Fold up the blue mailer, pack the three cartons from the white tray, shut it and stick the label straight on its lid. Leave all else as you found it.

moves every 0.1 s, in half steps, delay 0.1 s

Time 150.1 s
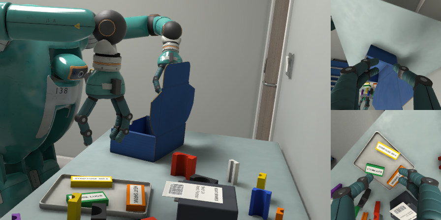C511 R470559466500600500573500568055t500464645i512536646m488536647e395503474 L504554607502590456600500505030t500524646i512477646m488477646e484498705

B483468533
B484471531
B487477526
B491484518
B496492509
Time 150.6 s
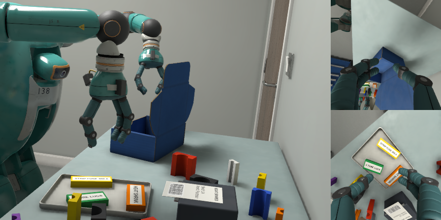C511 R472559465500600500564500577055t500464645i512536646m488536647e398503464 L489554609508590457599500517030t500524646i512477646m488477646e458498705

hold
hold
hold
hold
hold
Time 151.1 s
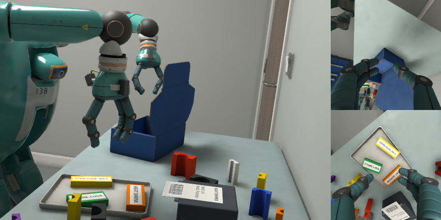C511 R473559466500600500563500578055t500464645i512536646m488536647e398503463 L488554610508590457598500519030t500524646i512477646m488477646e455498704

hold
hold
R498506494500484500500t500499500
R497510488500470500500
R496512486500464500500
